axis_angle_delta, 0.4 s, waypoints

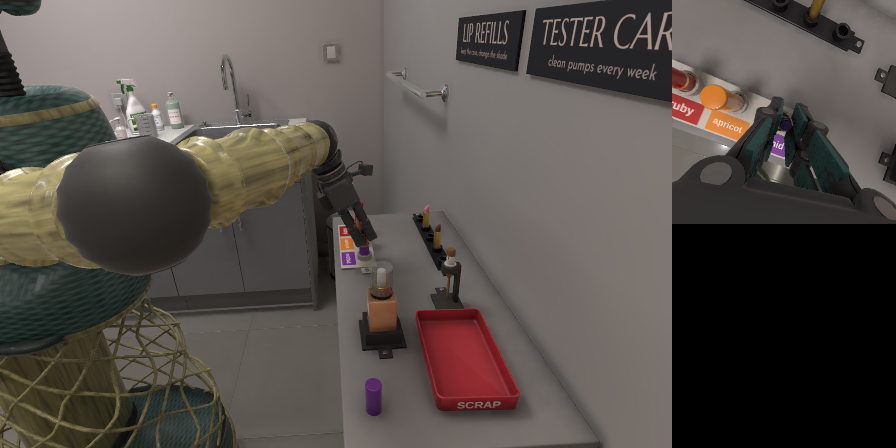R 700 65 69, 38 9 -92, 24 -97 0, 14. Camera 734 -711 473, -11 89 -44, 99 9 -5

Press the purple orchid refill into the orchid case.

position: 0.0 0.0 -0.8; rotation: -0.99 0.17 0.00 0.5; gripper: 3.6
